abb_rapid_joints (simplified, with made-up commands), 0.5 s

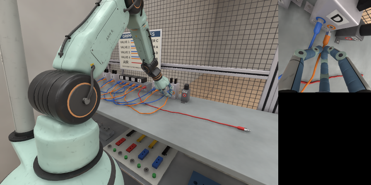R joints -10 32 105 107 -24 -13, 596 13 56, 50 -29 -82, -11 -96 28, 1, tips 0 -14 147, 6 1 149, -4 1 148. Torso joints 286. Base. Camera -149 -323 366, 74 58 -34, 61 -79 -2
MoveAbsJ [-10.0,32.2,104.7,106.7,-24.1,-12.9], v10, fine, tool0;
g_MoveTo 0.6;
Set_thumb [0.0,-14.5,147.3];
Set_index [6.3,1.1,149.3];
Set_middle [-3.8,1.3,148.1];
Set_torso [286.3];
Set_base [0.0,0.0,0.0];

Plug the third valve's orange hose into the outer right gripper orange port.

MoveAbsJ [-9.7,32.9,103.3,107.9,-24.1,-14.3], v20, fine, tool0;
g_MoveTo 10.7;
Set_thumb [0.0,1.0,139.2];
Set_index [-16.8,-9.9,133.3];
Set_middle [16.4,-9.9,133.9];
Set_base [0.2,0.0,0.0];
